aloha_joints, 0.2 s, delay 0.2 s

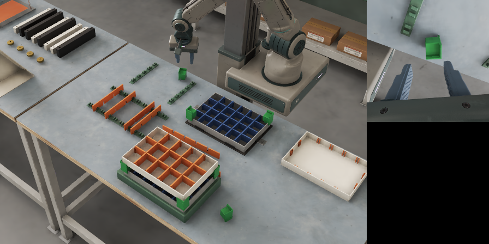R joints 101 27 -50 123 13 40 -96, -281 -206 103, -9 18 -98, -88 -48 -1, 45. Torso joints 529. Base. Camera 723 -1505 1345, -44 57 -70, 79 61 0
[1.763, 0.471, -0.866, 2.151, 0.232, 0.705, -1.684, 0.41, 0.529, 0.000, 0.000, 0.000]

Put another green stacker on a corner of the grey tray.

[1.833, 0.534, -0.807, 2.149, 0.289, 0.642, -1.720, 0.41, 0.530, 0.000, 0.000, 0.000]
